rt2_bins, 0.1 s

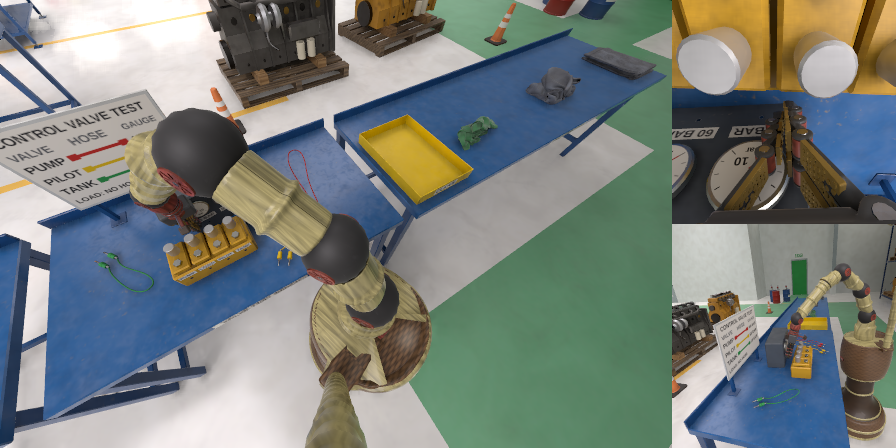R 684 185 93, 25 -5 -97, 18 98 0, 0. Base. Camera 23 145 822, 33 -37 -87, -74 -67 1

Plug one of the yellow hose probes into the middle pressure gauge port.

0 130 129 129 128 128 126 245 128 128 128
